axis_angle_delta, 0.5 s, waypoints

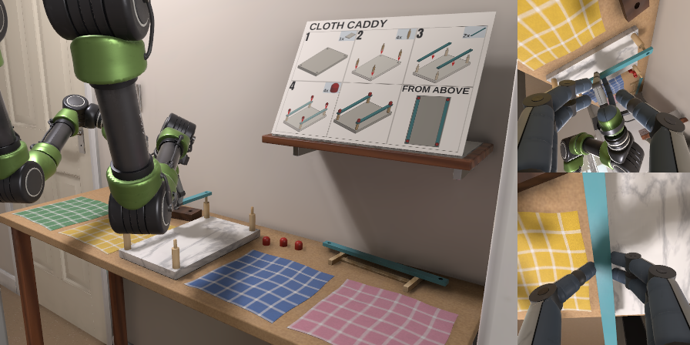R 495 110 106, 12 3 -99, -2 -100 -3, 14, tips 0 -16 145, 12 15 146, -12 15 146. L 514 255 216, 9 -66 -74, 83 -36 42, 29, tips 0 24 145, 12 -23 147, -12 -23 147. Base. Camera -332 -792 501, 79 56 -24, 58 -81 1

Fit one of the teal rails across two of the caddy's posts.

right position: 0.0 0.0 -0.6; gripper: 0.1; thumb: 0.0 1.8 -0.7; index: 0.0 -1.5 -0.6; middle: 0.0 -1.5 -0.6
left position: 0.0 0.0 0.0; rotation: 0.96 0.29 -0.05 0.1; gripper: 3.0; thumb: 0.0 0.0 0.0; index: 0.0 0.0 0.0; middle: 0.0 0.0 0.0
base: 0.0 0.0 0.0
